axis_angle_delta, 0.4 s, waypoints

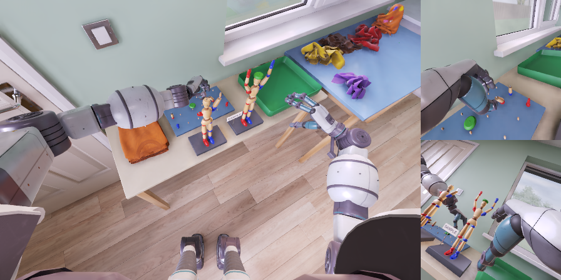R 591 -353 894, 56 66 -50, 33 38 86, 119, tips 21 -14 152, 30 130 154, 6 130 154. L 777 29 812, 24 -42 -88, -97 -4 -24, 32, tips 22 -32 153, 34 -84 155, 9 -84 154. Base. Camera 122 1 1507, 47 0 -88, 1 -100 0

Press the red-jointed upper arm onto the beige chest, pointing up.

right position: 0.0 0.0 0.0; thumb: 0.0 0.0 0.0; index: 0.0 0.0 0.0; middle: 0.0 0.0 0.0
left position: -0.1 0.0 -0.7; rotation: -0.49 -0.53 0.69 0.5; gripper: 3.2; thumb: 0.0 0.0 0.0; middle: 0.1 0.0 0.0
base: 0.0 0.0 0.0
